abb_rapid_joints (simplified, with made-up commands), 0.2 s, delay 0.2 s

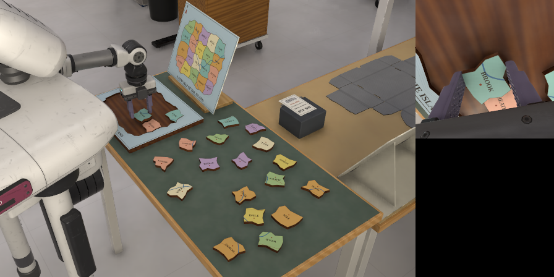R joints -82 104 95 99 77 83 -84, 679 277 39, 0 0 -100, 93 -38 0, 53. Torso joints 576. Base. Camera -172 -760 973, 59 51 -62, 65 -76 -1
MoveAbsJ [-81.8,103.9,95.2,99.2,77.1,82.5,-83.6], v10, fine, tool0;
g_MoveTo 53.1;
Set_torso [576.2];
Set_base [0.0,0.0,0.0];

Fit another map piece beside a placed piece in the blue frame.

MoveAbsJ [-81.6,103.4,95.7,98.6,77.1,82.6,-83.2], v20, fine, tool0;
g_MoveTo 43.5;
Set_base [-0.1,0.1,0.0];
